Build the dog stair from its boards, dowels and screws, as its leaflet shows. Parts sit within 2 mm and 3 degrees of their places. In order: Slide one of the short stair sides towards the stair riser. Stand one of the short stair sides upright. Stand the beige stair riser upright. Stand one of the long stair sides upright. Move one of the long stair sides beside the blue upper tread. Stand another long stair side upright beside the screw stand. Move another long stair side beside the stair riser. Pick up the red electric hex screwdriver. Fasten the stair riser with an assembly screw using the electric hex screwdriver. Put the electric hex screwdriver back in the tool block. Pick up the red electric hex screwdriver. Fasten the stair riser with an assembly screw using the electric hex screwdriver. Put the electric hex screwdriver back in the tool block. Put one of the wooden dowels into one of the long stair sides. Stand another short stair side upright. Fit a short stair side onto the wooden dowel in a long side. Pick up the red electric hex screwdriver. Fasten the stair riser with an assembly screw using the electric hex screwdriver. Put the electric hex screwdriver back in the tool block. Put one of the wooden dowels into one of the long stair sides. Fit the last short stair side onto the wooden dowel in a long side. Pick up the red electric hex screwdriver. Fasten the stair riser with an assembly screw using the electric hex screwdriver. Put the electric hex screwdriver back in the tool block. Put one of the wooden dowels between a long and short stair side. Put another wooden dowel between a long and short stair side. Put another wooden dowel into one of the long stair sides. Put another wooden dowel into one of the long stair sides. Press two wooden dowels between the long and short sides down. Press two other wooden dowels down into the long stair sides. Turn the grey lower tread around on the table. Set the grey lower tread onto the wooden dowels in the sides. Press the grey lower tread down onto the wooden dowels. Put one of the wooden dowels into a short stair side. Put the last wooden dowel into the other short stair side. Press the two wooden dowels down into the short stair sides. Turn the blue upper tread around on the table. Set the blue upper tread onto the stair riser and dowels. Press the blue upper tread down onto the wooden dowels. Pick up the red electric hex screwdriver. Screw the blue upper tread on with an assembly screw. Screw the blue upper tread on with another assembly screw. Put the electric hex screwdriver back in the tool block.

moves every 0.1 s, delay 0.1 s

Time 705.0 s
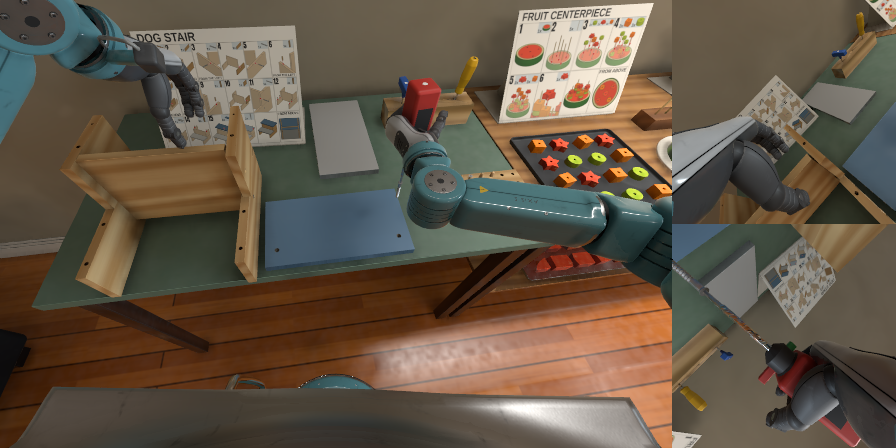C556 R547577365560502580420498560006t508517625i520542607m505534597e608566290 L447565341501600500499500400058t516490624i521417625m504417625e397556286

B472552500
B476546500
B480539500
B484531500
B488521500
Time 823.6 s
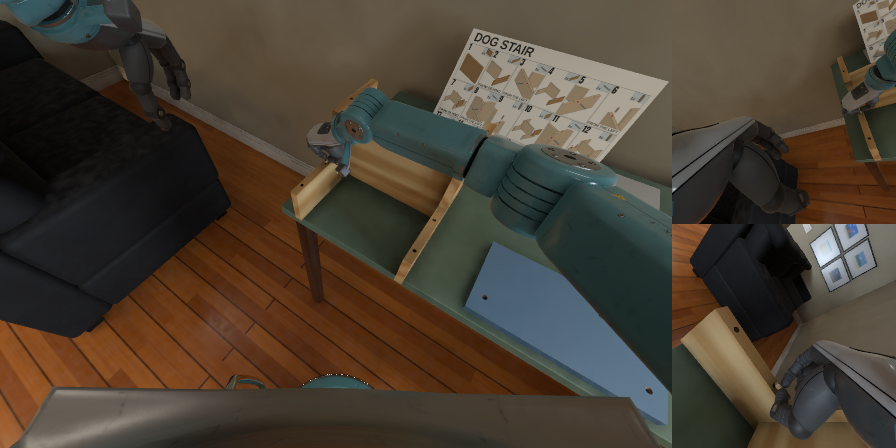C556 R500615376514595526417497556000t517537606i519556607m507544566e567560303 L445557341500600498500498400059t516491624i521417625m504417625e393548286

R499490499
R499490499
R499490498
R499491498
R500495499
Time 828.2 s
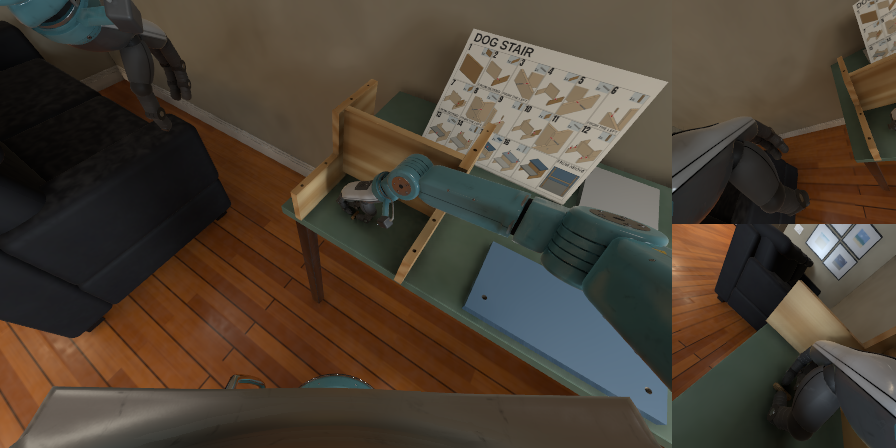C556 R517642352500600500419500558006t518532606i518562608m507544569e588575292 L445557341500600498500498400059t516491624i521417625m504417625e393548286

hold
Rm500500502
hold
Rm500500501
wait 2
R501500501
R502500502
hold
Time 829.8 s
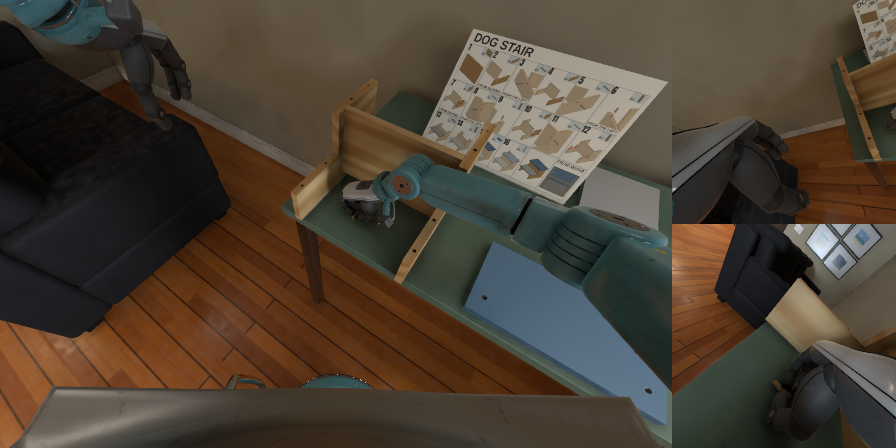C556 R517642353500600500419500558007t518531606i518563608m506543574e587575292 L445557341500600498500498400059t516491624i521417625m504417625e393548286

R500501500
R500502500
R500502500
R500502500
hold
Ri500501500
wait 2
Rt500505500i501496501
Ri500496501
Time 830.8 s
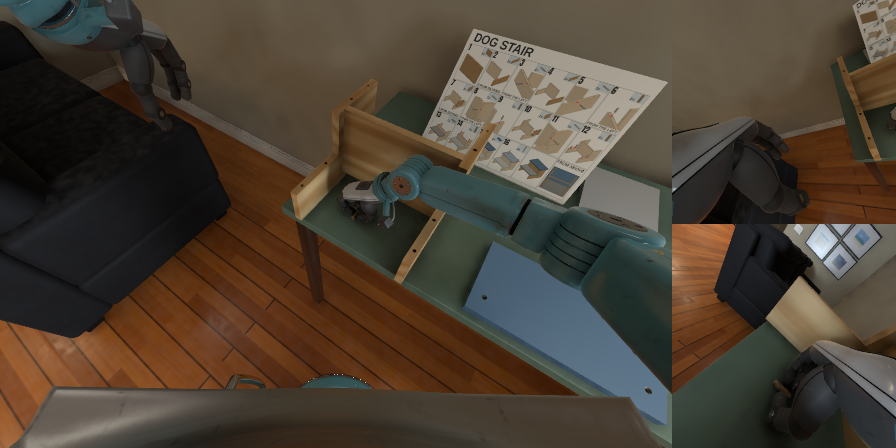C556 R517643353500600500419500558007t518531606i518563607m506543574e587576292 L445557341500600498500498400059t516491624i521417625m504417625e393548286

R500502499i500496501
Ri500495500
Ri501495500
Rt500501500i501495500
Rt500502500i501495500
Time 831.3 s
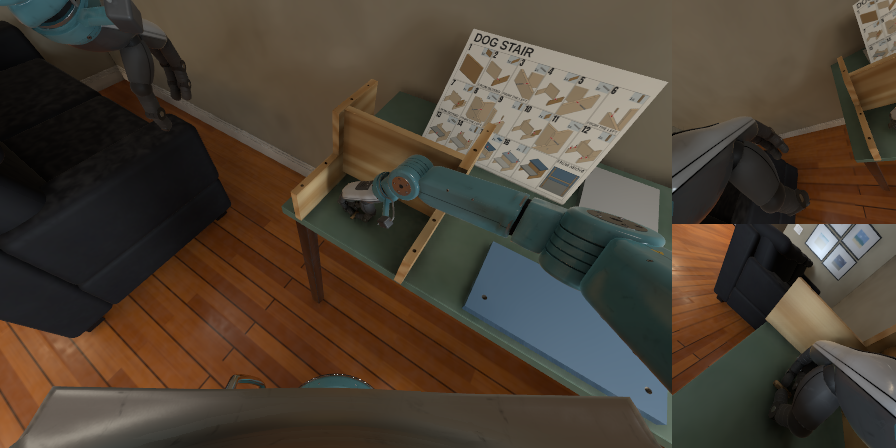C556 R517643353500600500419500558000t518536606i519557608m506543574e587576292 L445557341500600498500498400059t516491624i521417625m504417625e393548286

Rt500499499i500500499
R501502499t500502498i500498499m500500498
Rm500500497
R501501500m500500497
Rt500503499i500497499m500500497
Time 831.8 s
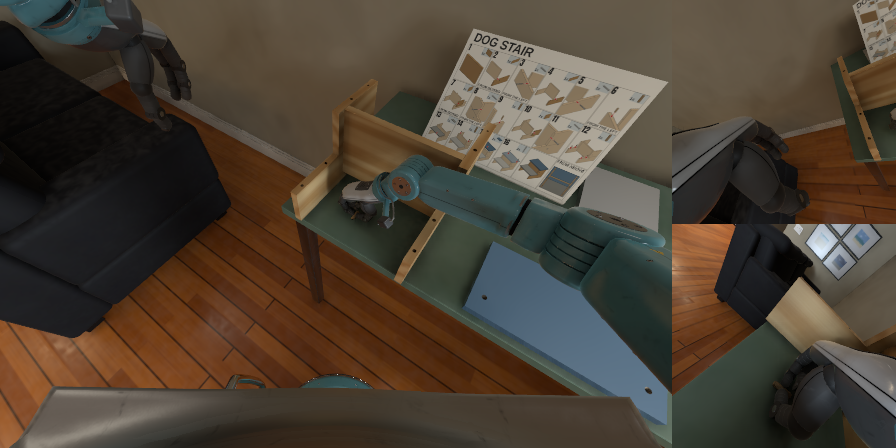C556 R517643353500600500419500558000t518536606i519555607m506544572e587576292 L445557341500600498500498400059t516491624i521417625m504417625e393548286

R501502500m500500497
Rm500500497
Rm500500497
Rm500500497
R501501500m500500497
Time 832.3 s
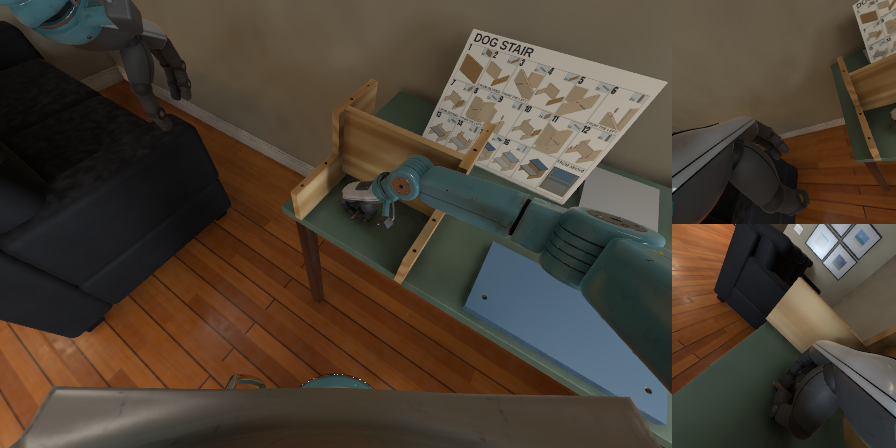C556 R517643353500600500419500558000t518536606i519555607m506544568e587576292 L445557341500600499500499400059t516491624i521417625m504417625e393548286

hold
hold
R501502500
hold
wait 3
R501499500
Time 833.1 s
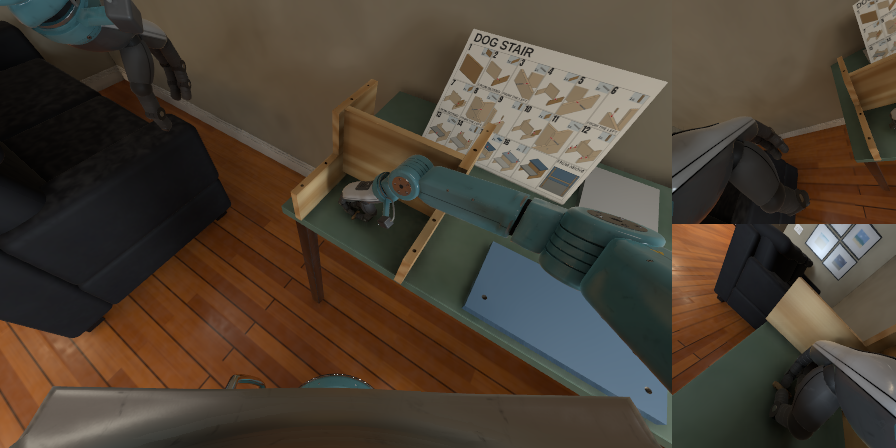C556 R517643353500600500419500558000t518537606i519555607m506544565e587576292 L445557341500600499500499400059t516491624i521417625m504417625e393548286

R501496500
R500493500
R499492500
hold
R500498501
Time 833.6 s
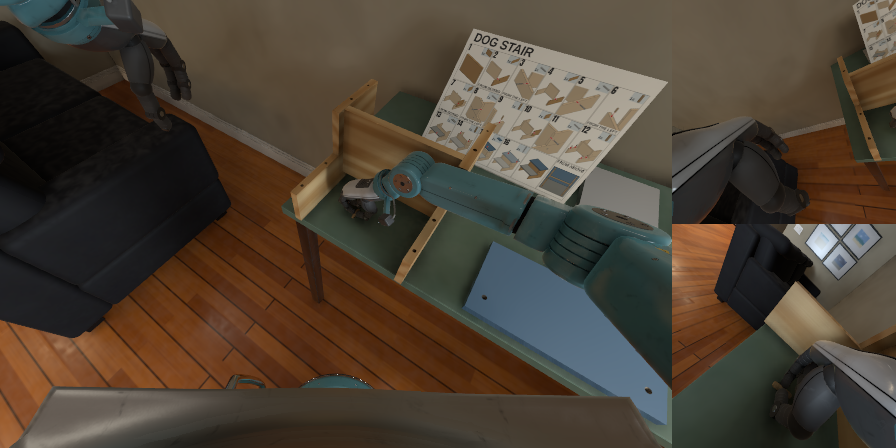C556 R517640352500600500419500558000t518537606i519555608m506544565e588575292 L445557341500600498500498400059t516491624i521417625m504417625e393548286

hold
hold
hold
Rt501505498i501495497m500501500
Rt501507497i501493496m500501499
hold
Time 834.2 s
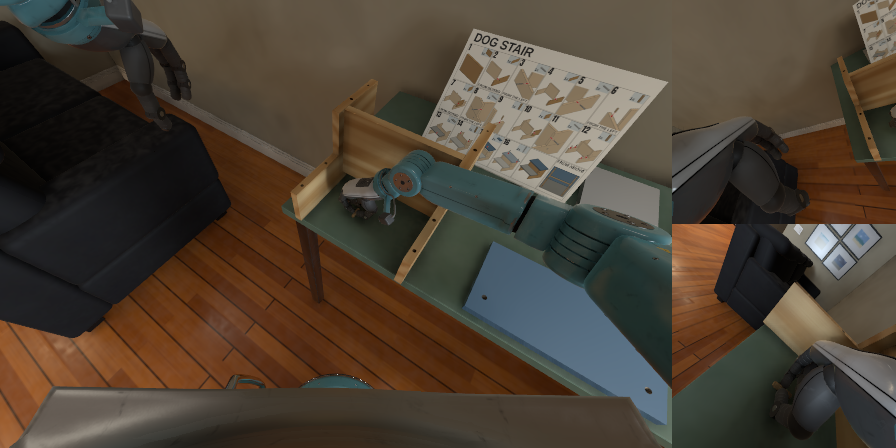C556 R517640353500600500419500558000t518537606i519555608m506544565e588575292 L445557341500600498500498400059t516491624i521417625m504417625e393548286

Ri502492496m500501499
Rm500500499
Rm500500499
Rt501507497
hold
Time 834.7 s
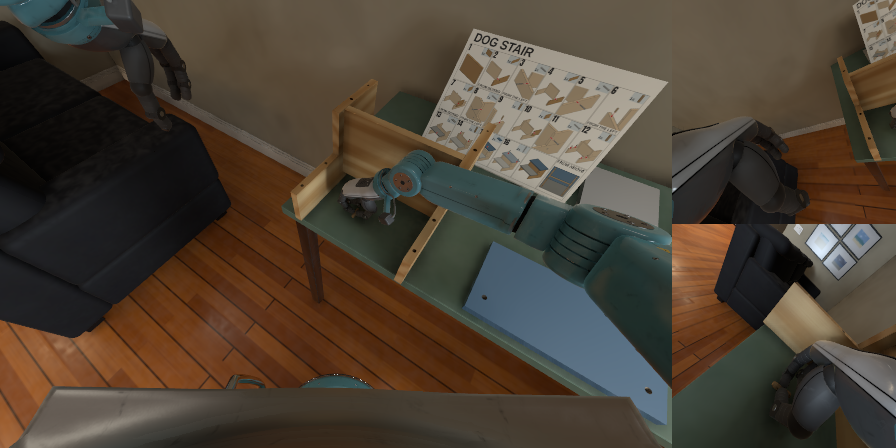C556 R517640353500600500419500558000t518537606i521554608m506545563e588575292 L445557341500600498500498400059t516491624i521417625m504417625e393548286

hold
R500491499501500500500
R500482499503499499500
R500472499506499498500
R500467499507498498500
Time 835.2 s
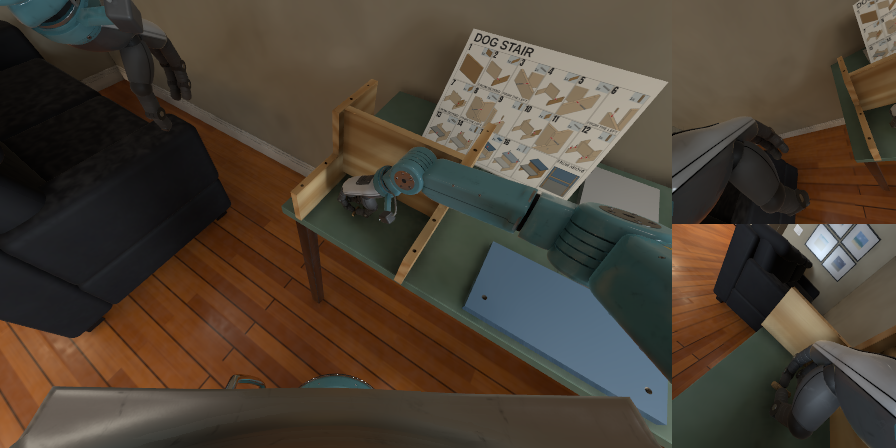C556 R517635353501600503418499558000t518537606i521554608m506545563e591572292 L445557341500600498500498400059t516491624i521417625m504417625e393548286

R500463499507498498500
R499462499508497497500
R498463500509497497500
R497466501510497497500
R496472502512496496500
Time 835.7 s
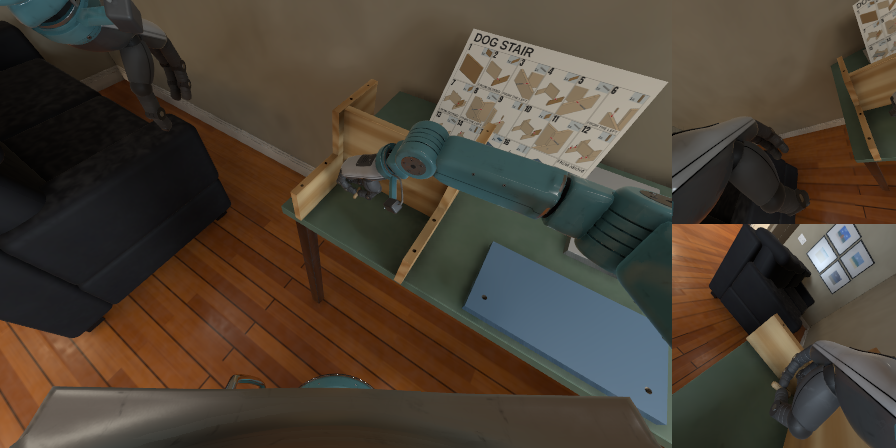C556 R517618353505599516416495554000t518537606i521554608m506545563e595567293 L445557341500600498500498400059t516491624i521417625m504417625e393548286

R494479503513496495500
R493484505514496495500e499494504
R492487506514496495500
R492490506514495495500
R492491506514495495500
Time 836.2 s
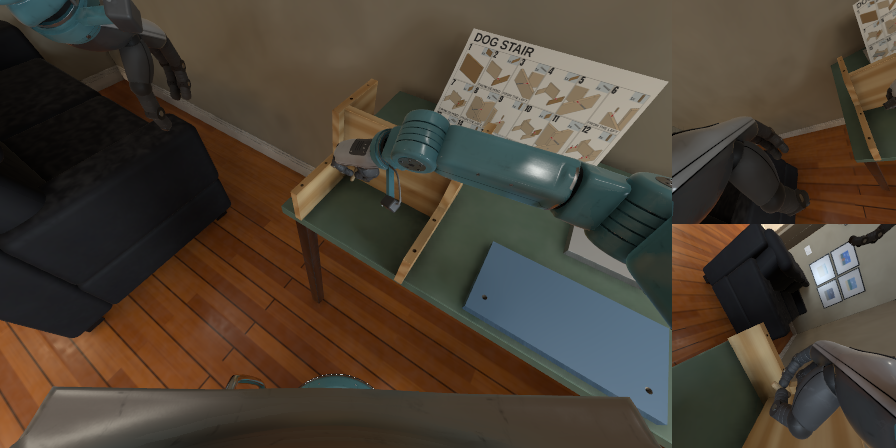C556 R514606356511591539412490546000t518537606i521554608m506545563e596564295 L445557341500600498500498400059t516491624i521417625m504417625e393548286

R492492506515496496500
R492493506515496496500
R492493506514496495500
R492493506514496495500
R492493506515495495500
